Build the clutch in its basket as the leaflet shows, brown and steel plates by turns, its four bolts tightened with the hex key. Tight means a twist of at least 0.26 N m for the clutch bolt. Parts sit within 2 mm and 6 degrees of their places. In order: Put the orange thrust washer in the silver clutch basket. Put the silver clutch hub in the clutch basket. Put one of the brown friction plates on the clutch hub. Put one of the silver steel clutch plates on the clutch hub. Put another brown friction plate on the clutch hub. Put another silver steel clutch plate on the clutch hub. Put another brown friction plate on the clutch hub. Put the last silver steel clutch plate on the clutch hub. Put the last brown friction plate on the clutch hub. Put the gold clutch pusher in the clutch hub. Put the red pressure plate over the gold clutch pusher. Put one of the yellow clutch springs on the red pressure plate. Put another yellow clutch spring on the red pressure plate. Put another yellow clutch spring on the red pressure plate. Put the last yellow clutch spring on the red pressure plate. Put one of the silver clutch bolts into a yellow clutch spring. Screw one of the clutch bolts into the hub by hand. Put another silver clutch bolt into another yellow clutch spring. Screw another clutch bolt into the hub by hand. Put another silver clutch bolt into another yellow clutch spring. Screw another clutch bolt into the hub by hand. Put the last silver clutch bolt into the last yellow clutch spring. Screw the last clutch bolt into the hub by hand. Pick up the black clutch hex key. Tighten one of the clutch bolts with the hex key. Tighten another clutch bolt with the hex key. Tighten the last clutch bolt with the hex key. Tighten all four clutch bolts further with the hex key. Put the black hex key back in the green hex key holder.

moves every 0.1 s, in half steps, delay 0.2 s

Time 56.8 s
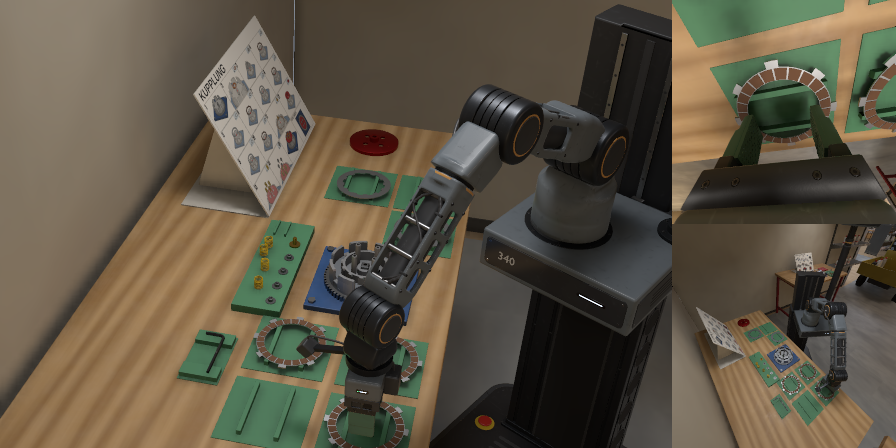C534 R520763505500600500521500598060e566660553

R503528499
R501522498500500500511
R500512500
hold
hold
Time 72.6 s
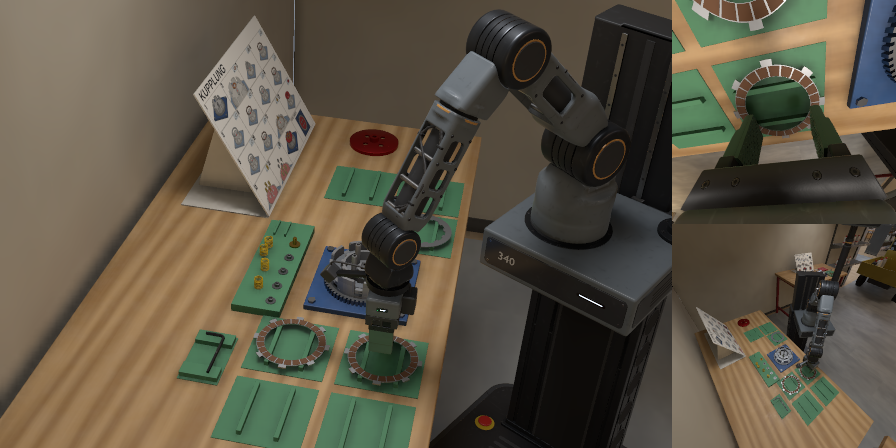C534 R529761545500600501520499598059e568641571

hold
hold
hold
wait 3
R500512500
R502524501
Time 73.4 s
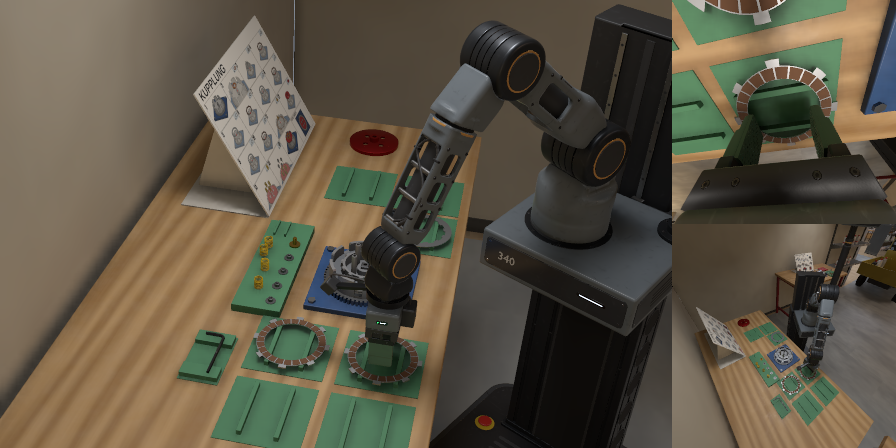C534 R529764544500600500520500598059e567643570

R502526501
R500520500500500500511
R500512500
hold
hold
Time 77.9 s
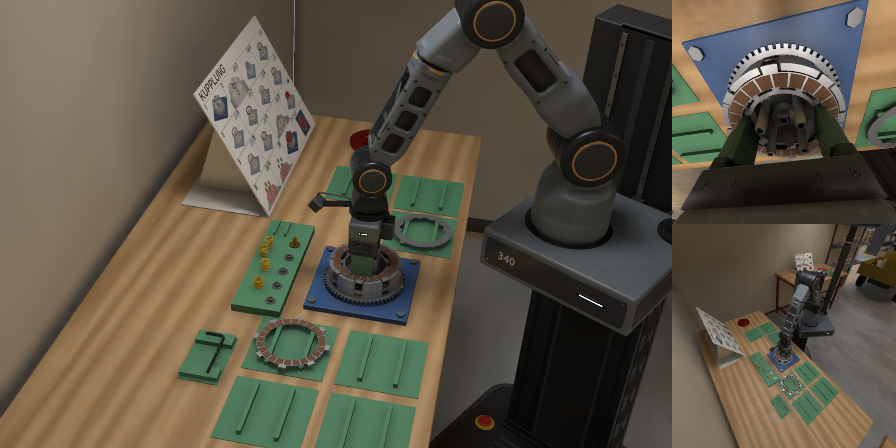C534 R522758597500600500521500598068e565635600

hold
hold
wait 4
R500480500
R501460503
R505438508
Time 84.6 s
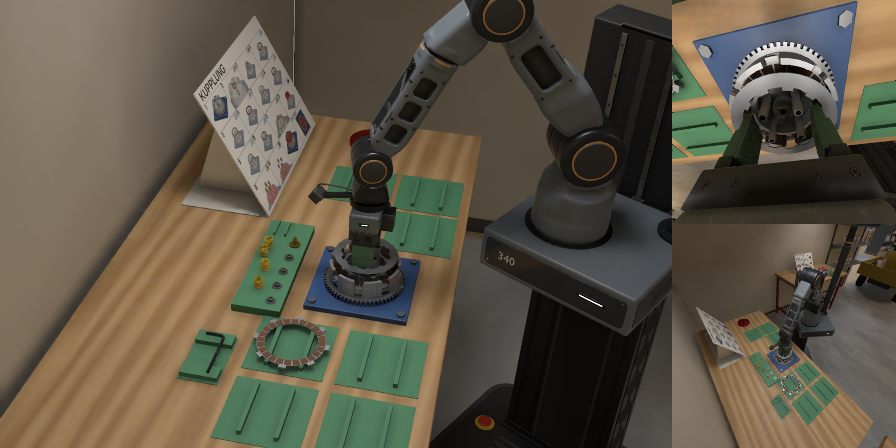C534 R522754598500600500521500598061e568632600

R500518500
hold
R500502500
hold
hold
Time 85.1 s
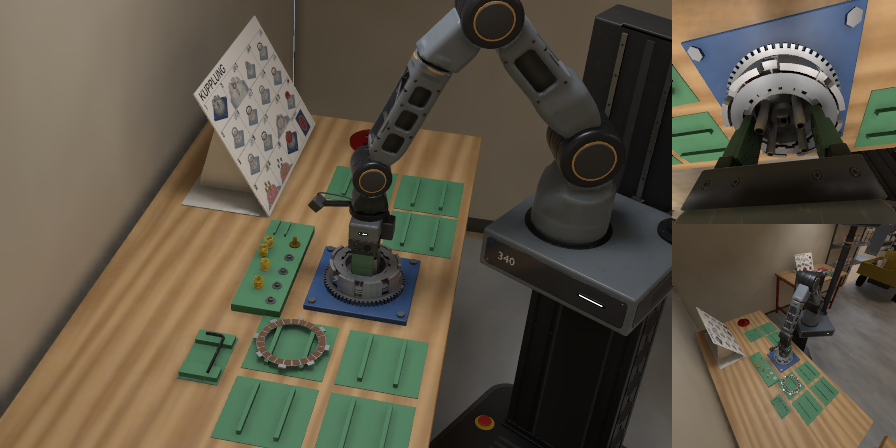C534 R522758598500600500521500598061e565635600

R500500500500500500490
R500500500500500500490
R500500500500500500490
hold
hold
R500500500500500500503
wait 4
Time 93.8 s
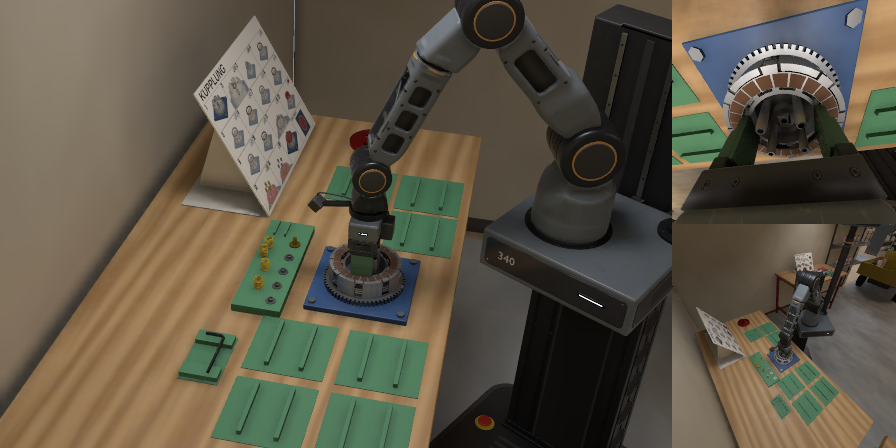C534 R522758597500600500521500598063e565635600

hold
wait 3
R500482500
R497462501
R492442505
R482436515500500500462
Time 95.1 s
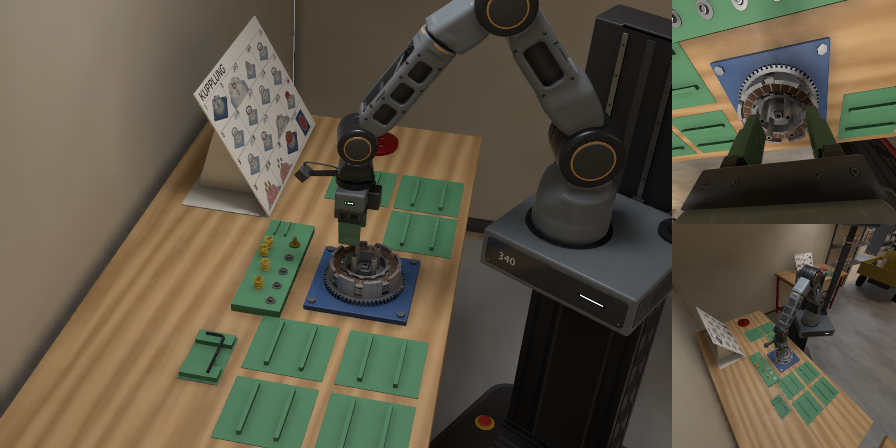C534 R511747606500600500521500598043e566634605

R426524558
R433528554
R445532546
R464534528
R486532510
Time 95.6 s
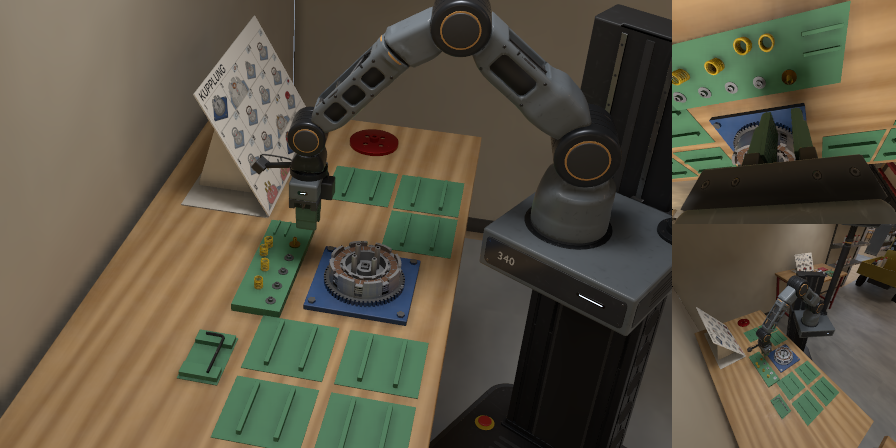C534 R493752621501600500521500598020e555645612

R497520501
hold
hold
hold
hold
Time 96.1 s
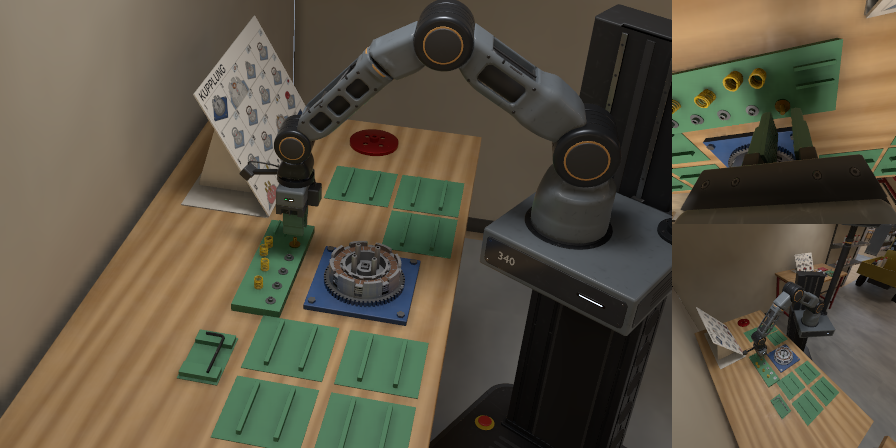C534 R489759624500600500521500598020e550652614

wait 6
R501514498
R499530497
R499534497
R498528499
R500516500
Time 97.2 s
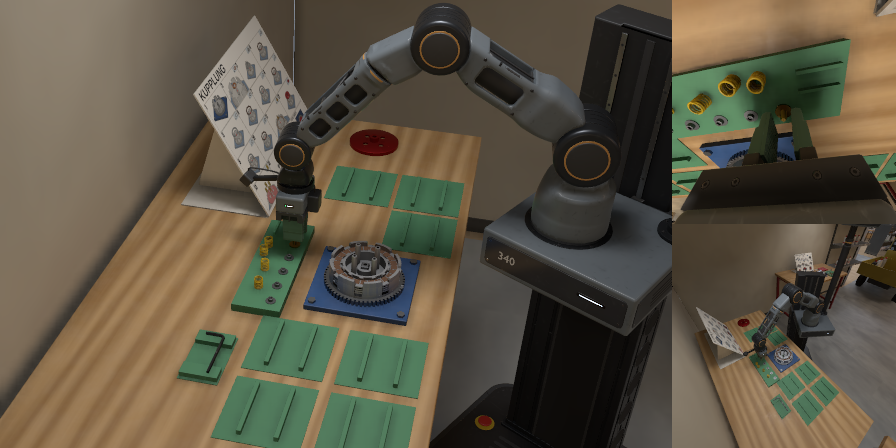C534 R489764624500600500521500598020e549655614

hold
hold
R503500499500500500486
hold
R500500500
hold
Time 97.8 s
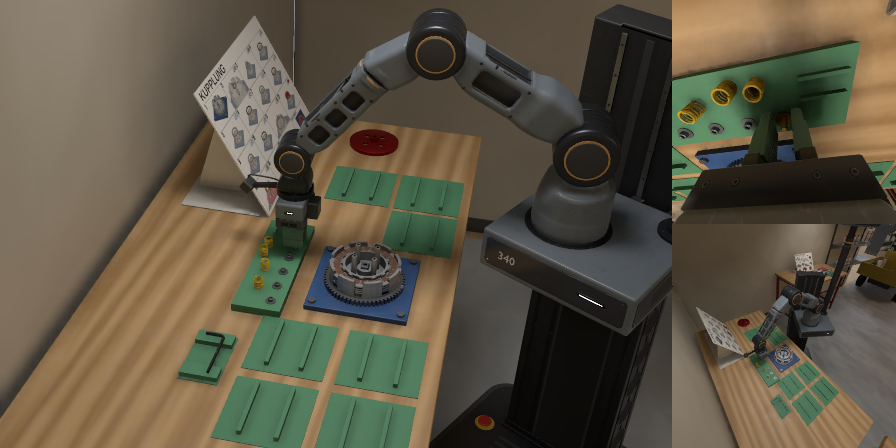C534 R489766624500600500521500598020e548656614

hold
hold
R500500500500500500497
hold
hold
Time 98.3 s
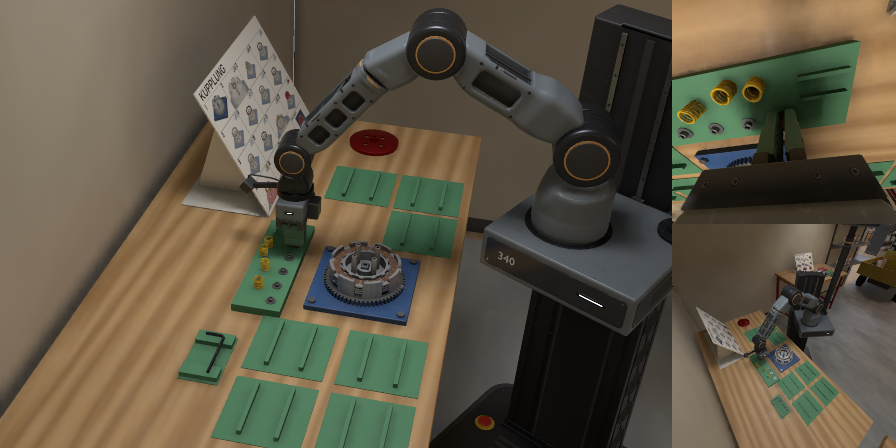C534 R489766624500600500521500598007e548656614

R500482500
R503460499500502500500
R515440488500510500500
R528432476500520500500
R548440462500532500500
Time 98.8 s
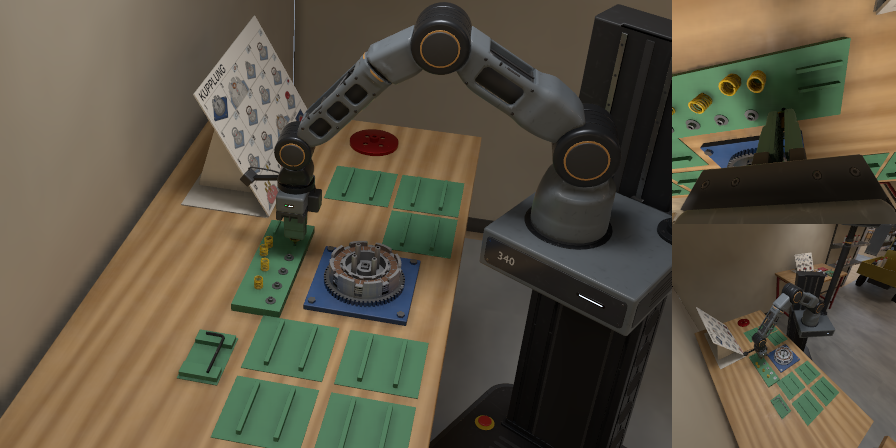C534 R490758623500600500524500597006e551650613

R565452449500542500500
R572458443500546500500
R572458443500548500500
R571460445501550498500
R569462444499548497500
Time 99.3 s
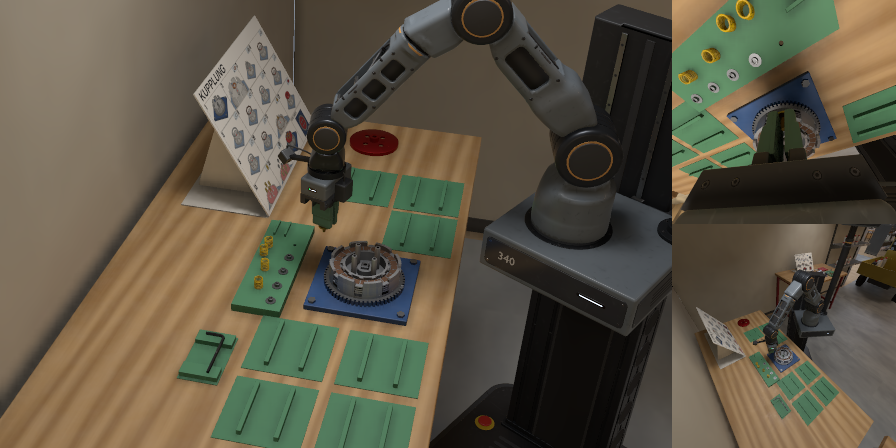C534 R507744610499600500558500581006e566634606

R564474447498544499500
R556492457500538500500
R533526474501522498500
R510552491
R500554500
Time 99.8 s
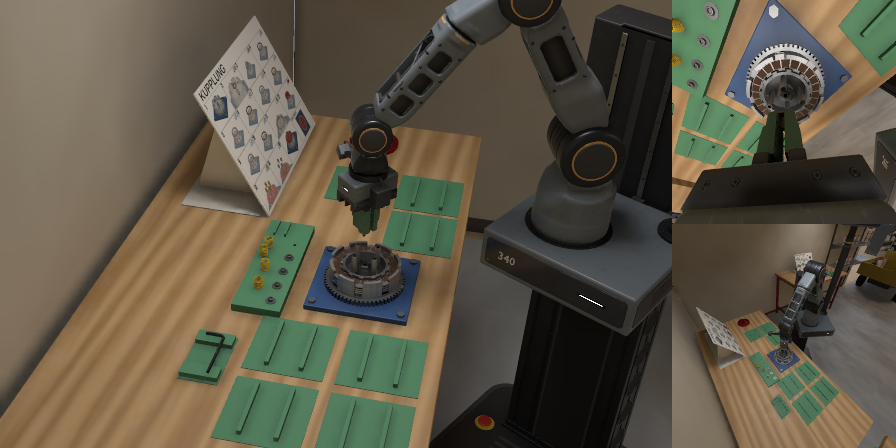C534 R522739598499600500583500556006e578626601

R500540500
R502520501
R500506500
hold
hold
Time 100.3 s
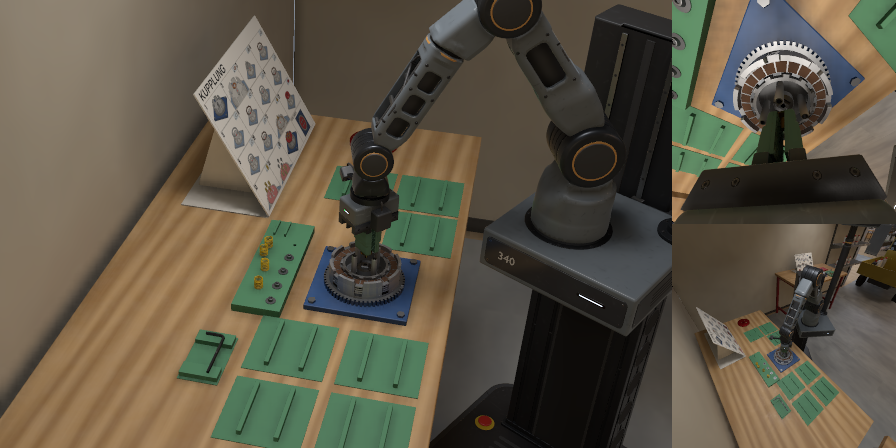C534 R522750598500600500583500555006e571631600

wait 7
R500502500
R498506499
R498510499
R498512499
R500510500
R500510500
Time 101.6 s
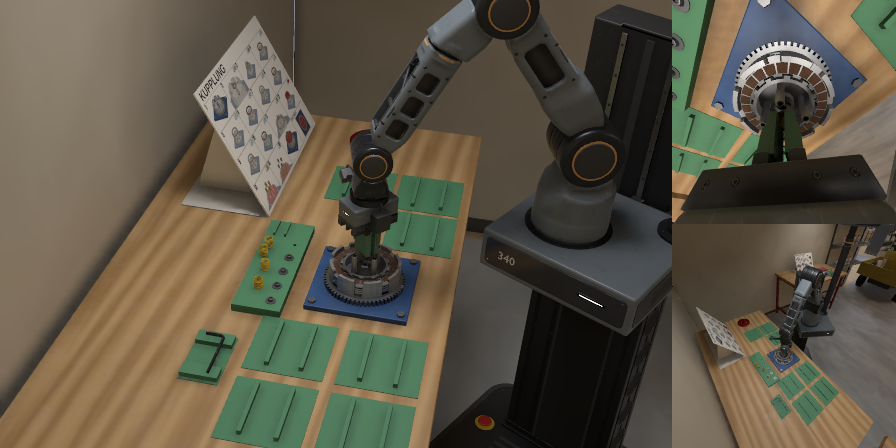C534 R522752597500600500583500555006e569632600

R500510500
R498510499
R500510500
R500510500
R500512500
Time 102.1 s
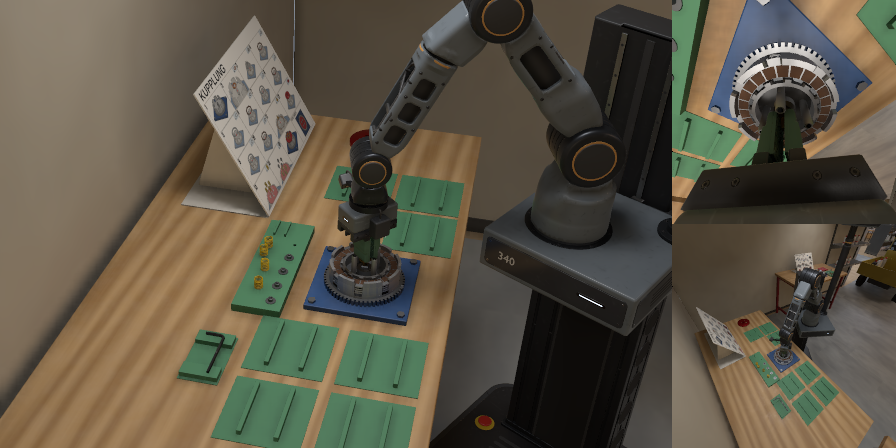C534 R522754597500600500583500555006e567633600

R500512500
R500508500
hold
R500500500
hold
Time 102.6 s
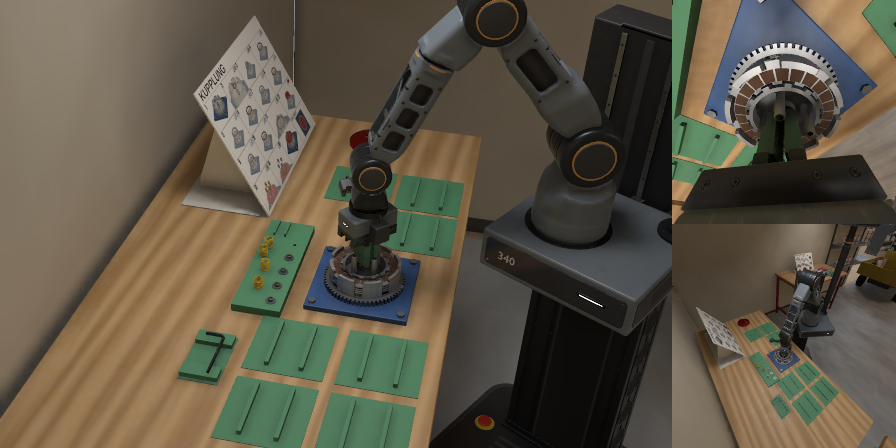C534 R522757597500600500583500555006e566634600

hold
hold
hold
hold
R500500500500502500506
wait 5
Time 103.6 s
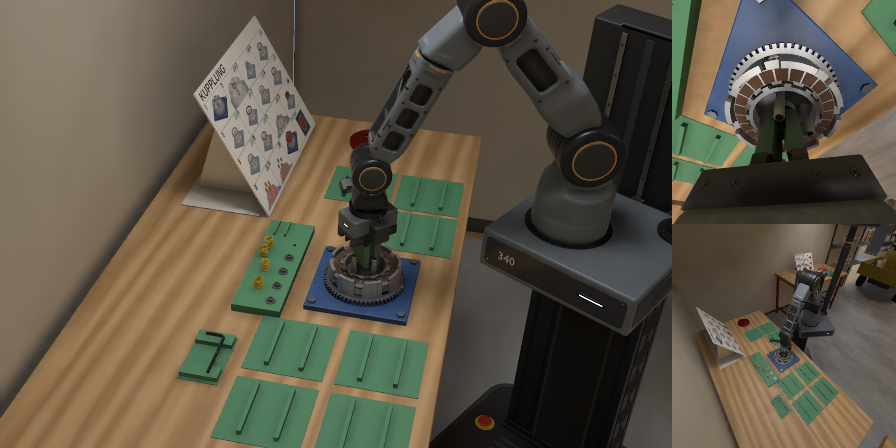C534 R522757597500600500584500555013e566634600

R500492500
R500472500
R500454511
R501444532
R504452559500498500525
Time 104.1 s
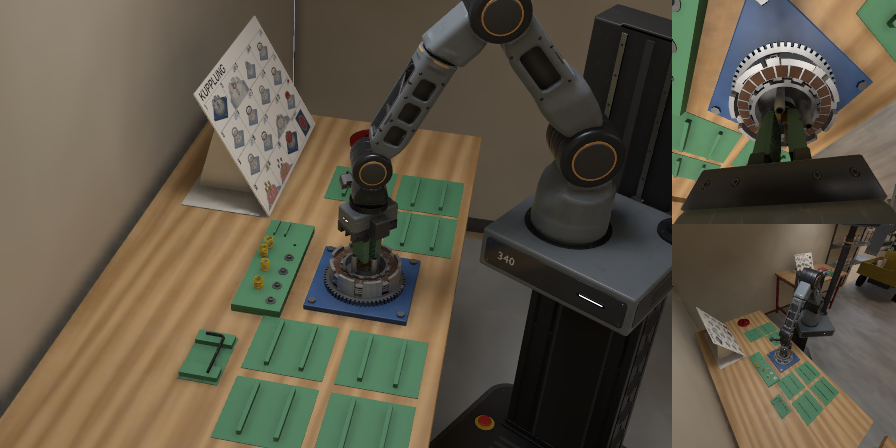C534 R522753598500600500584500555012e568633600

R507480586
R507502603
R508512607
R508512607500498500500
R507510609
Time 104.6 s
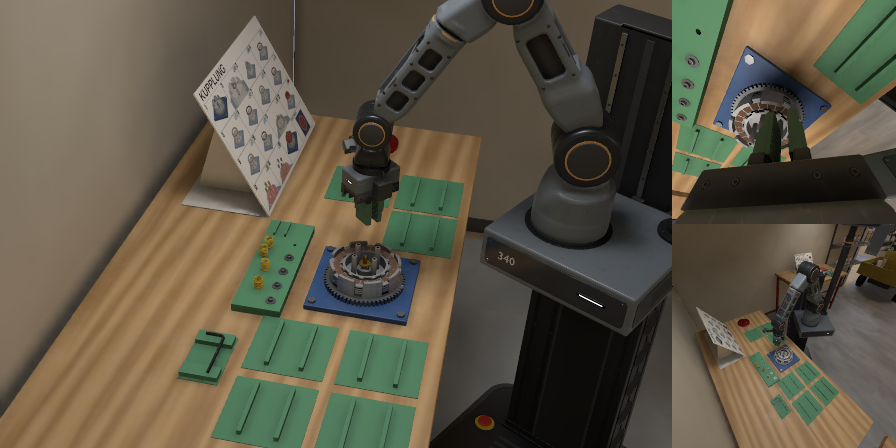C534 R524746621500600500583500555021e574629611

R507510609
R507510609
R508512607500498500500
R507512609
R507512609
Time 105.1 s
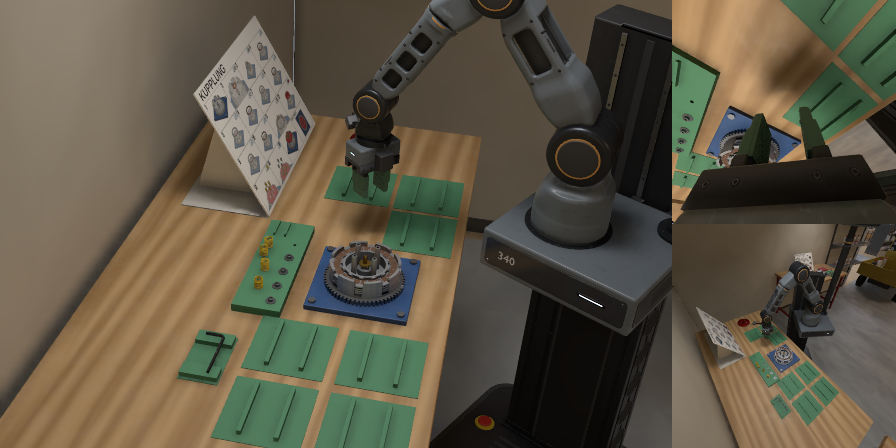C534 R526748648500600499583500556037e573632623

R507510609502498501500
R507510609
R507512609
R507512609
R507512609
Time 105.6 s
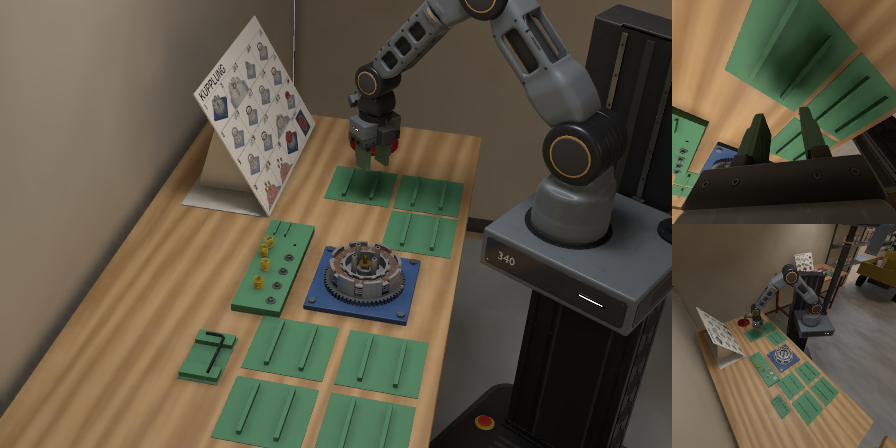C534 R528751678500600499582501557037e573639638

R507512609502498501500
R505512608
R505510608
R507510609501498498500
R508512607
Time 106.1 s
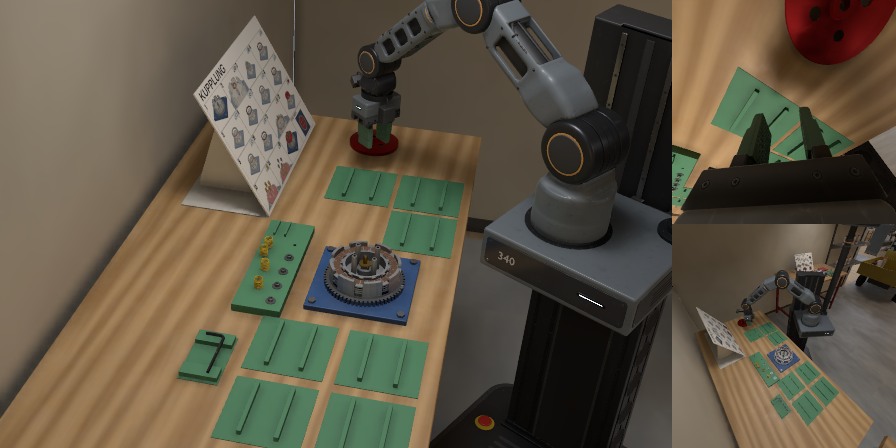C534 R530754711500600499581501558037e573656656

R506516600502498501500
R504522582
R502530548
R499532519
hold
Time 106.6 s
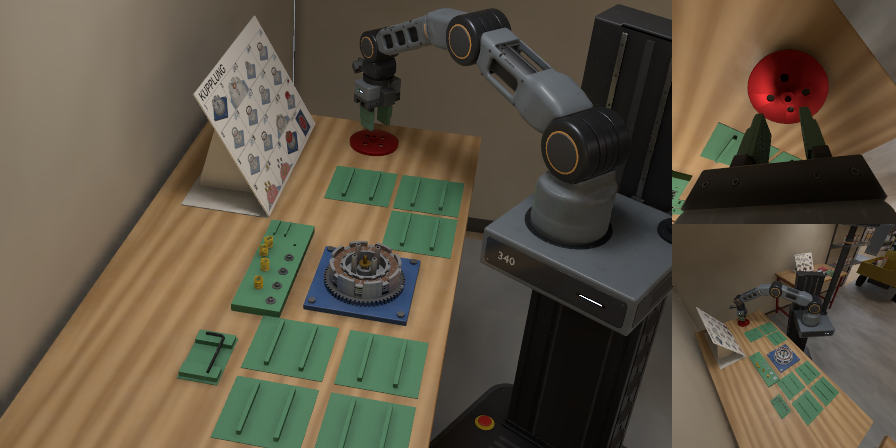C534 R532758733500600500581500559037e574674667

hold
hold
hold
hold
R500502500
hold
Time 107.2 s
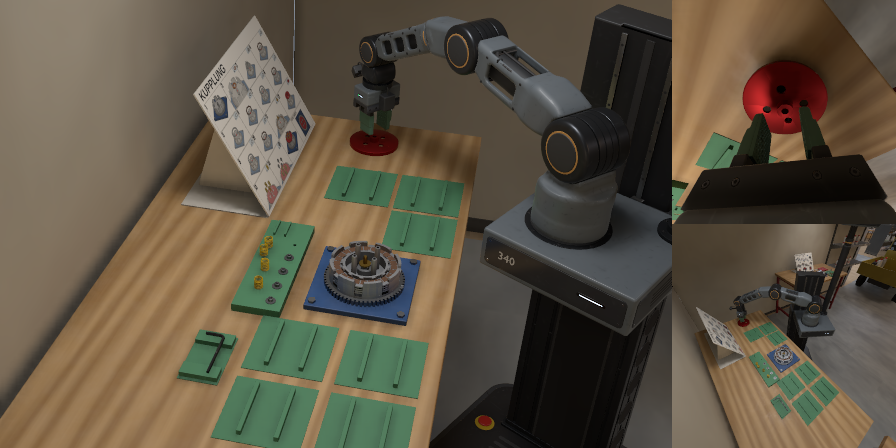C534 R532761735500600500581500559037e574680668

R500500500
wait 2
R502514501
R501528503500498500500
R501532503
R502526501
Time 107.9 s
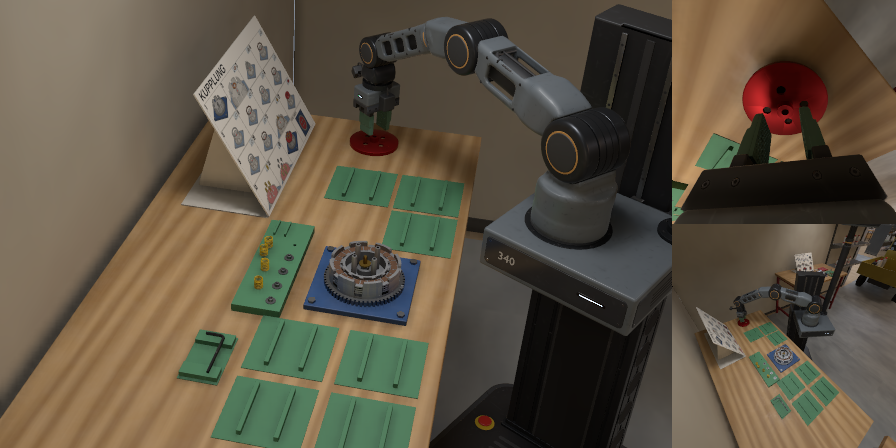C534 R532764735500600500581500559037e574682669

R500514500
R500504500
hold
R500500500500500500462
hold
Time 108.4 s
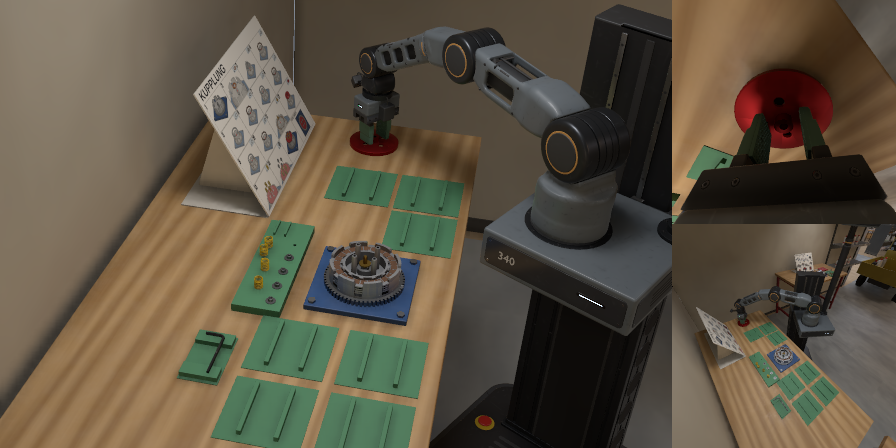C534 R532768735500600500580500560037e574685669

hold
hold
hold
hold
hold
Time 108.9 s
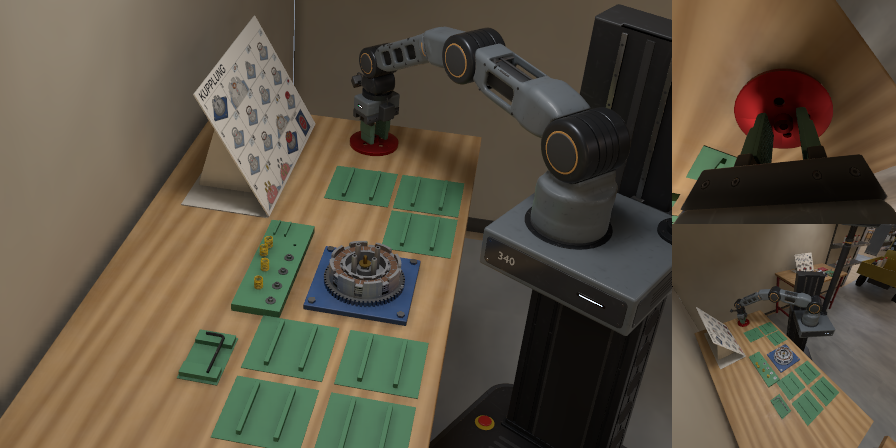C534 R532768735500600500580500560027e573685669

hold
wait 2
R500480494
R498464482
R496460452
R495470420
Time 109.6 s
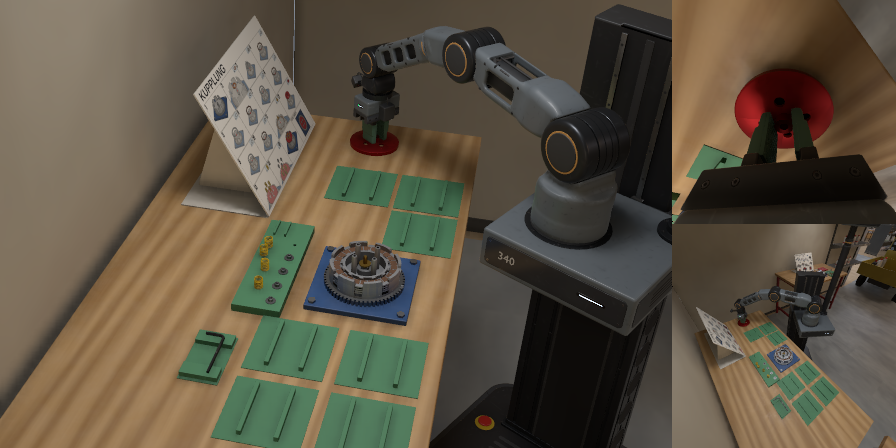C534 R532766734500600500580500560021e574680668

R493476402
R493480395498502499500
R493480395
R491480395498502499500
R491482395
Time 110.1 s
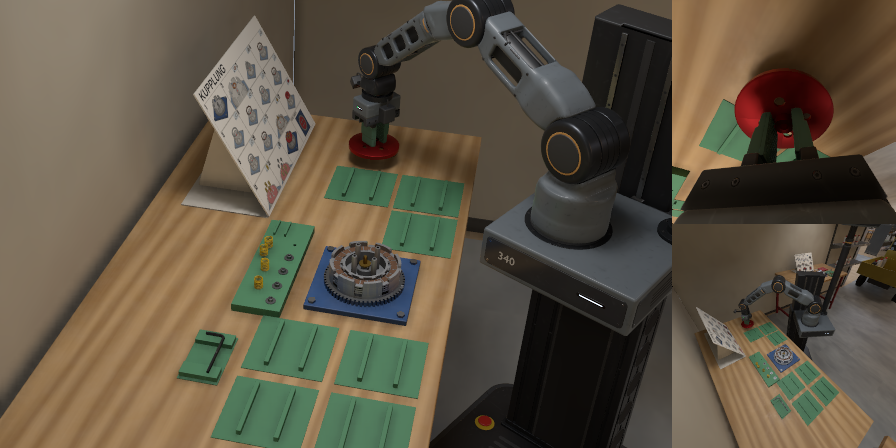C534 R530759714500600500580500559021e572660659

R493484397500502500500
R493482397
R491482397
R491482397498502499500
R493482397
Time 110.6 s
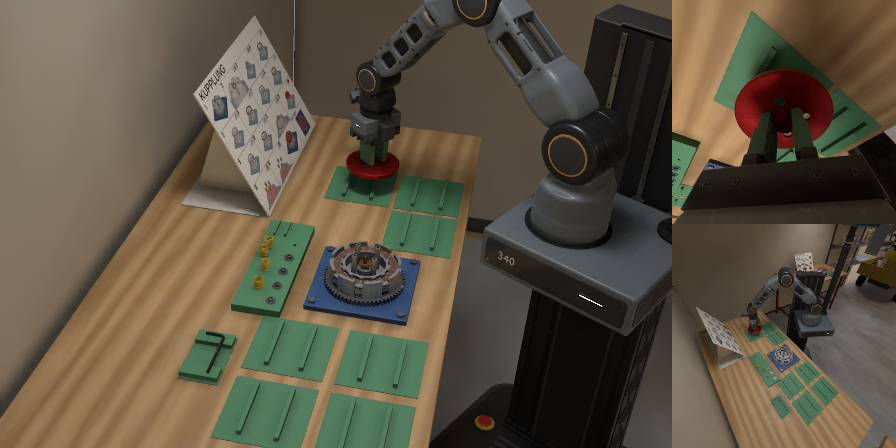C534 R528755685500600500581500558021e572644644

R493482395
R491482395
R491484397500502500500
R490484399
R491482397
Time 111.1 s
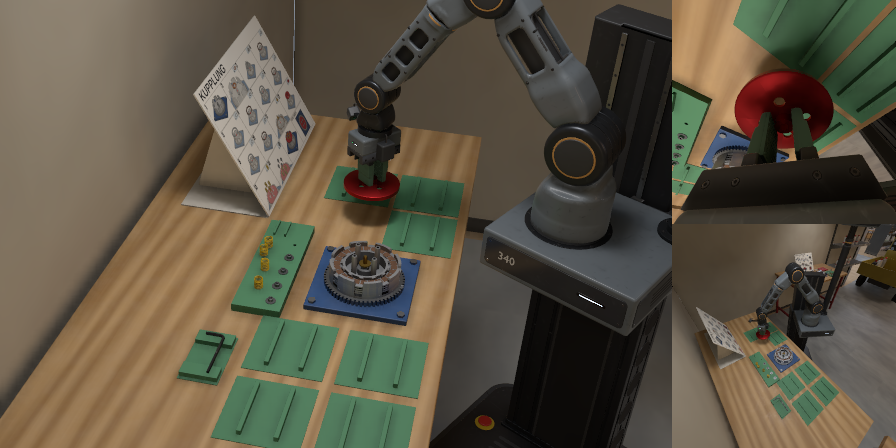C534 R526750654500600500582500557021e573633626

R491482395498502499500
R491482397
R490482399
R491482397
R489484396500502500500
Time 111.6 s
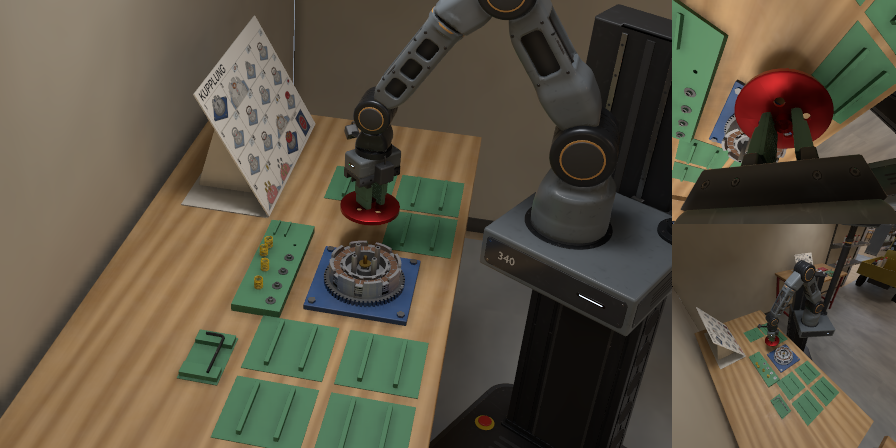C534 R524745625500600500583500556021e575628611

R489488400
R492494412
R493510442
R495524473
R496520492
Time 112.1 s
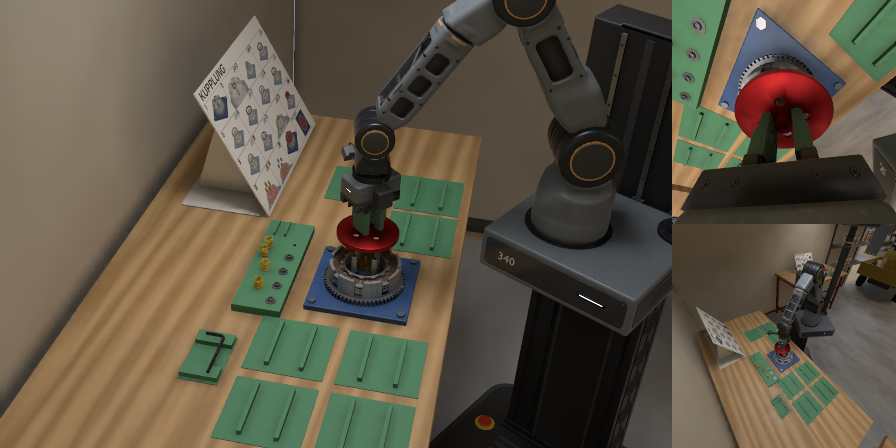C534 R522742601500600501583500555021e577627602

hold
hold
hold
hold
hold
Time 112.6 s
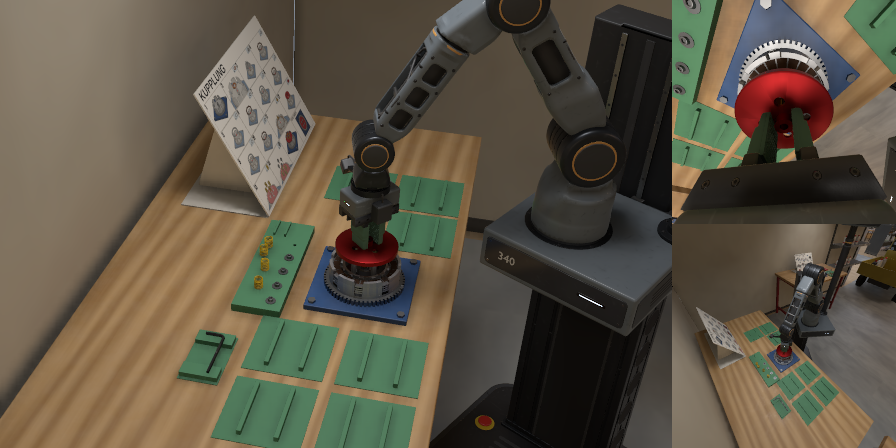C534 R522746597500600500583500555021e574629601

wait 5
R500500500
R500504500
R500508500
R499510497
R501508498
R500508500
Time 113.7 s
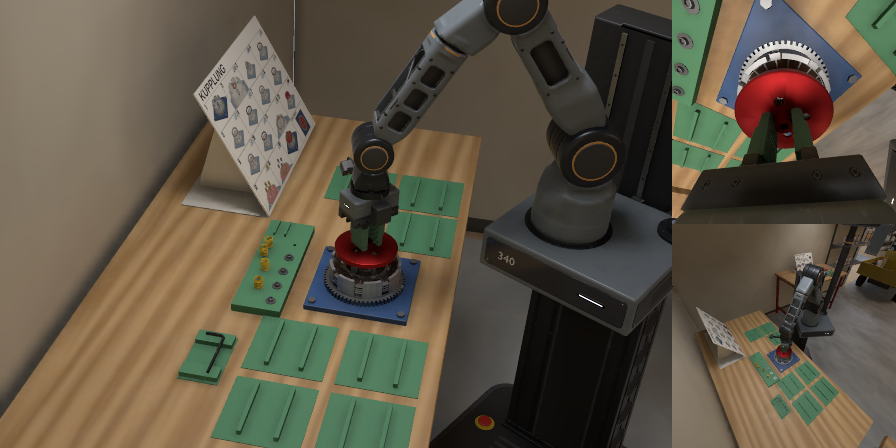C534 R522747597500600500583500555021e572629600

R500508500
R500508500500502500500
R500508500
R500510500
R500508500
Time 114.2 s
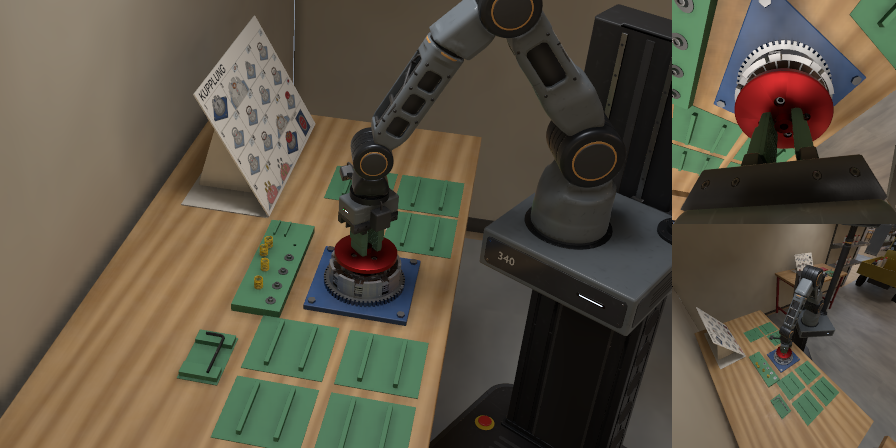C534 R522750597500600500584500555021e571630600

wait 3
R500500500500500500510
R500500500500500500509
hold
R500498500
hold
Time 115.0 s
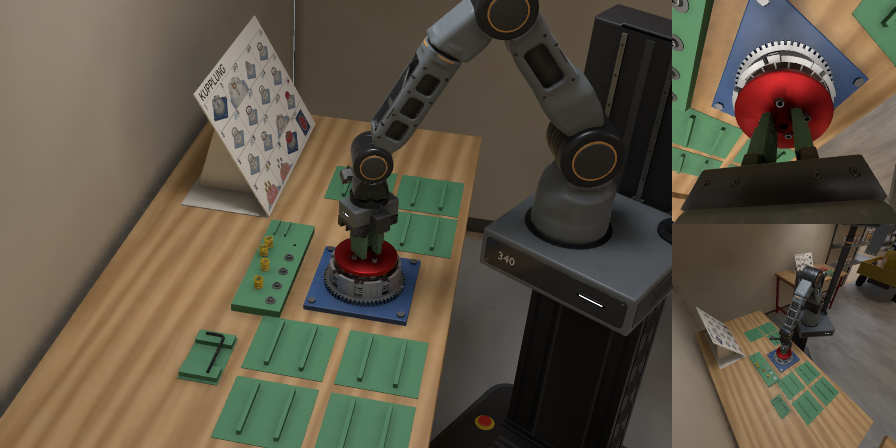C534 R522751597500600500584500554024e570631600

hold
R498492499
R496476501
R478470496
R448478492
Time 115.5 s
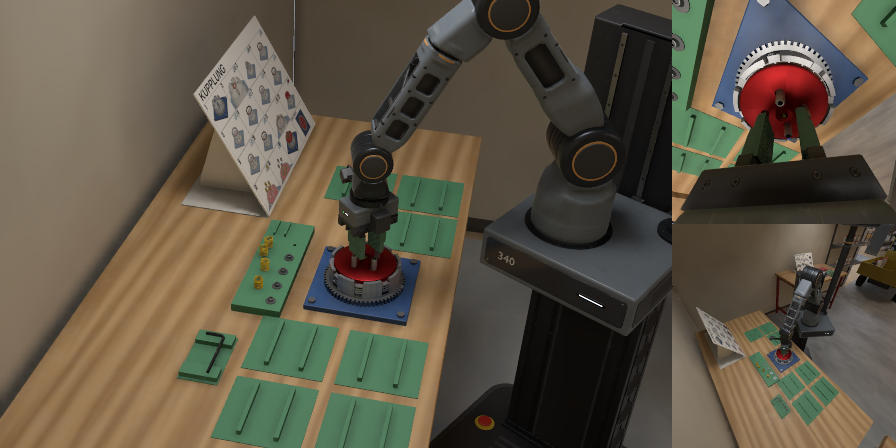C534 R522750597500600500584500554030e571630600

R423494489501500498497
R411508487
R407516485
R406518485
R406518485499500502500
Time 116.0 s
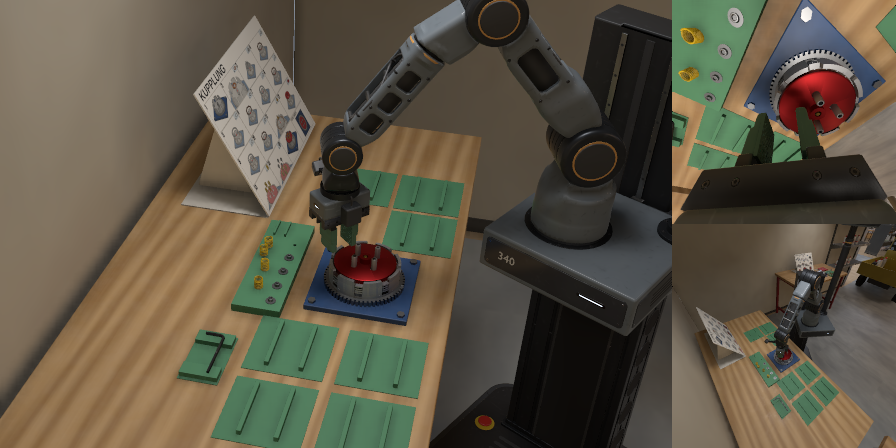C534 R507747595501600500584499554030e564635599

R406518485
R412520485
R422524486
R443528492
R470530495
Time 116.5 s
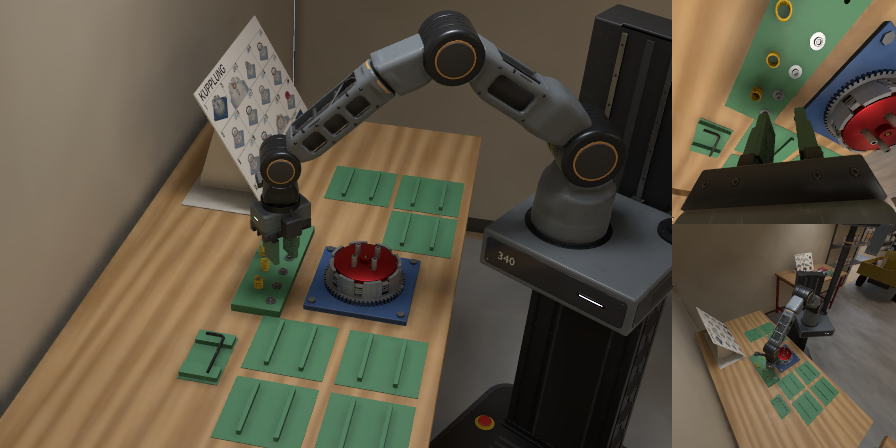C534 R481752591501600500584499554027e549652597

R490524498
hold
hold
hold
R500500500
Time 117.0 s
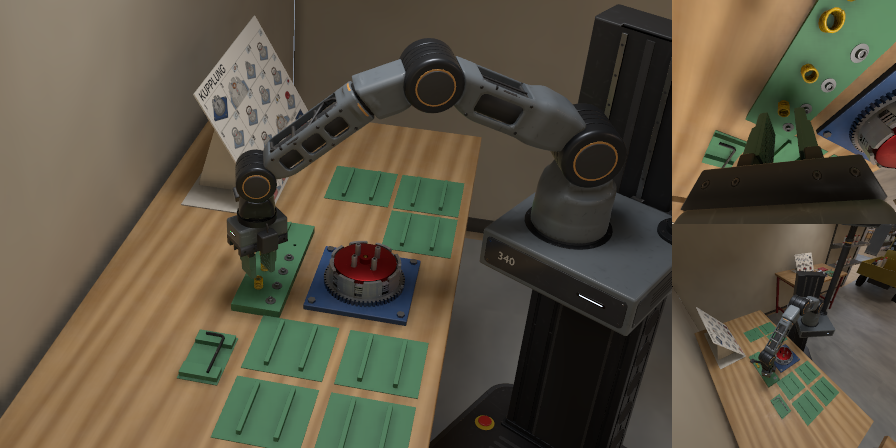C534 R473758590500600500584500554027e544662596

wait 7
R500514500
R498528499
R499532497
R501526498
R502514501
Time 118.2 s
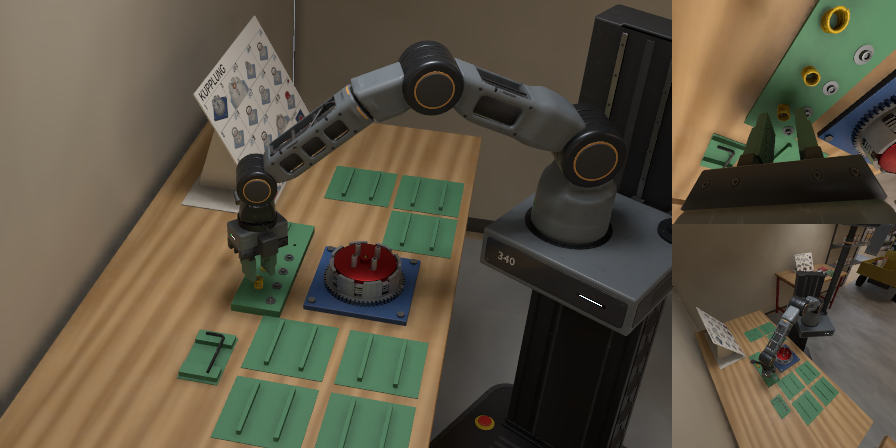C534 R473762590500600500584500554027e543665596

hold
hold
R500500500500500500487
hold
hold
hold
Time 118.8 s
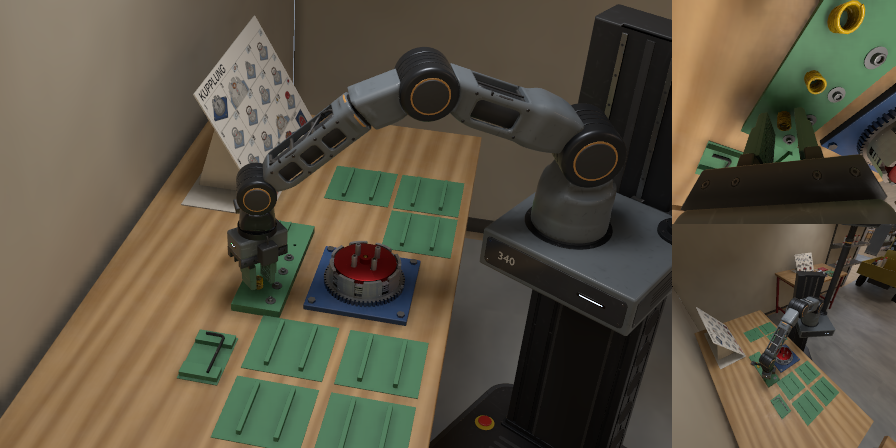C534 R473764589500600500584500554027e542666596

hold
hold
R500500500500500500497
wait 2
R502478501
R508456501500504500500
R535444502500518500500
R564442506500534500500
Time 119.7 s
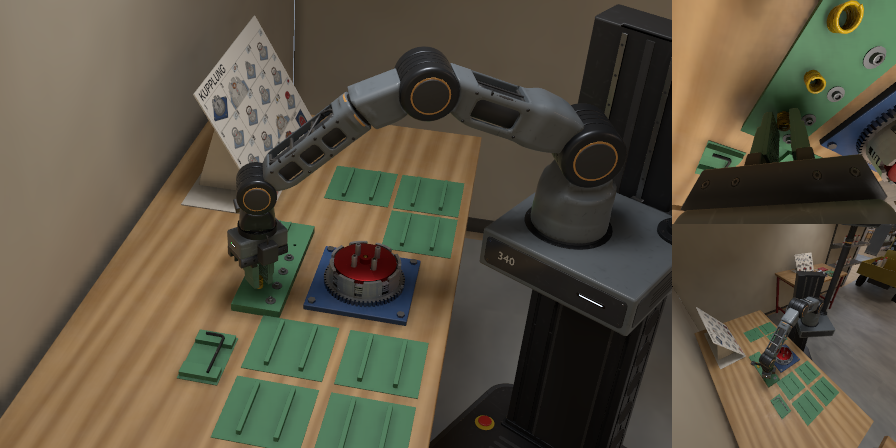C534 R473761590500600500584500554017e544662596

R586448508500544500500
R598458510501550498500
R605462510501554498500
R605464510500554500500
R601466509500554500500
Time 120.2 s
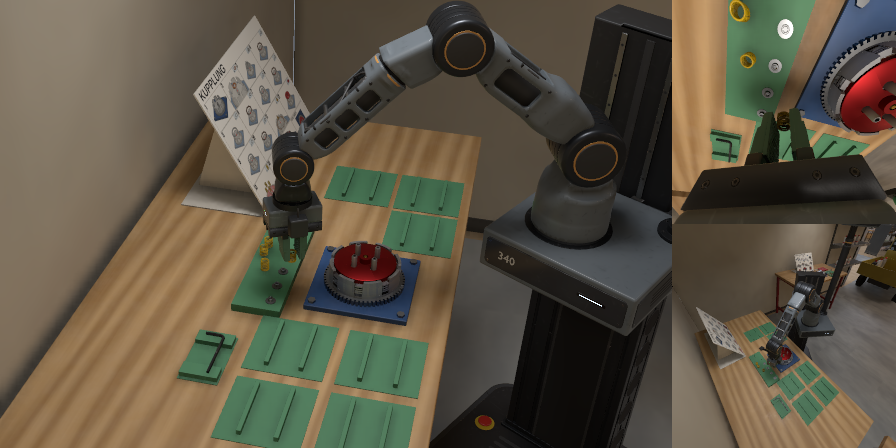C534 R491749591500600500597500525017e556644598

R593474508501550498500
R562500505501532498500
R531522503501514498500
R510520502
hold
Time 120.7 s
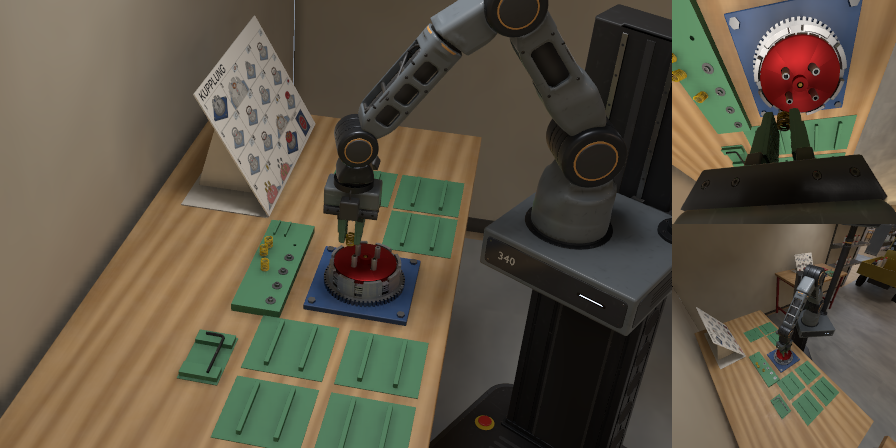C534 R516743594499600500598501480017e572630599

hold
hold
hold
hold
hold
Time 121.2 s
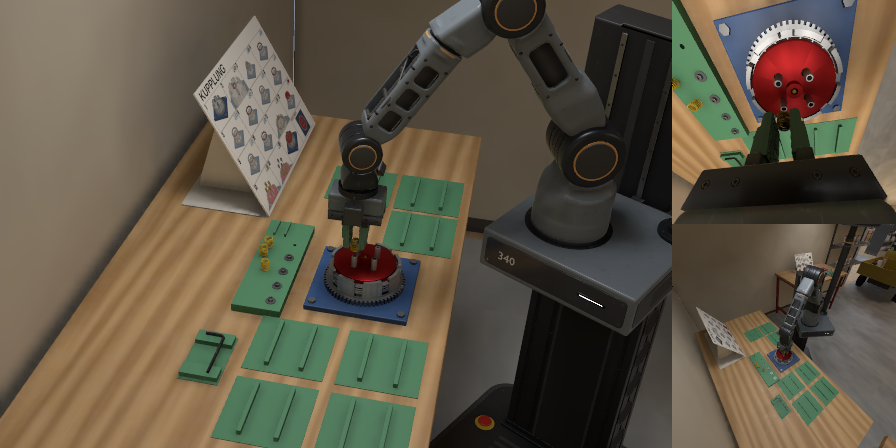C534 R517744594500600500598500480017e571630599

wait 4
R500502500
R500508500
R500510500
R500510500
R500510500
R500510500
